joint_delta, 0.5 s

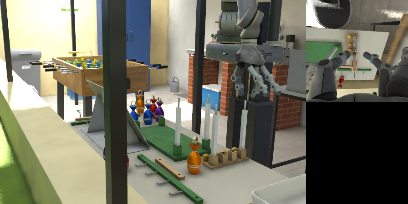R joints -44 24 17 131 -19 29 -30, 262 355 293, 0 5 -100, -5 100 5, 37, tips 0 -31 176, 30 125 157, 0 29 178, -30 124 157. Torso joints 935. Base. Camera 1174 1334 551, -44 -87 -23, -89 45 1

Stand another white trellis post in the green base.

R444609436493473377575501t500500500i500499501m500500500r500499501
